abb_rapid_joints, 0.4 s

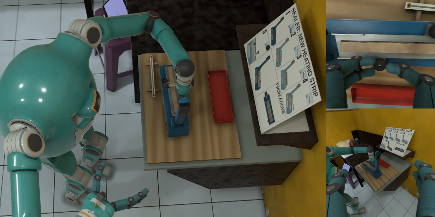R joints 51 72 21 97 131 -87 66, 412 -277 547, 24 93 -30, 97 -26 -4, 126, tips 0 -75 146, 12 74 147, -12 74 147. L joints 46 58 -29 110 -112 103 163, 430 281 97, 0 0 -100, -43 90 0, 17, tips 0 18 129, 12 -17 131, -12 -17 131. Torso joints 463. Base. Camera 634 -633 1816, -14 43 -89, 94 34 2
T_ROB_R: MoveAbsJ [51.4,71.8,20.5,97.4,131.3,-87.3,65.6], vmax, fine, tool0;
T_ROB_R: g_MoveTo 126.1;
T_ROB_R: Set_thumb [0.0,-74.9,145.6];
T_ROB_R: Set_index [11.5,73.6,146.7];
T_ROB_R: Set_middle [-11.5,73.6,146.7];
T_ROB_L: MoveAbsJ [46.0,58.0,-29.2,110.4,-112.3,102.8,162.8], vmax, fine, tool0;
T_ROB_L: g_MoveTo 17.4;
T_ROB_L: Set_thumb [0.0,17.6,129.0];
T_ROB_L: Set_index [11.5,-17.0,131.3];
T_ROB_L: Set_middle [-11.5,-16.9,131.1];
Set_torso [462.8];
Set_base [0.0,0.0,0.0];

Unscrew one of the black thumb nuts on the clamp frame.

T_ROB_L: MoveAbsJ [49.0,61.2,-34.1,110.3,-109.4,99.2,123.6], vmax, fine, tool0;
T_ROB_L: g_MoveTo 24.6;
T_ROB_L: Set_thumb [0.0,20.7,129.0];
T_ROB_L: Set_index [11.5,-19.9,131.1];
T_ROB_L: Set_middle [-11.5,-20.1,131.0];
Set_base [-0.1,0.1,0.0];
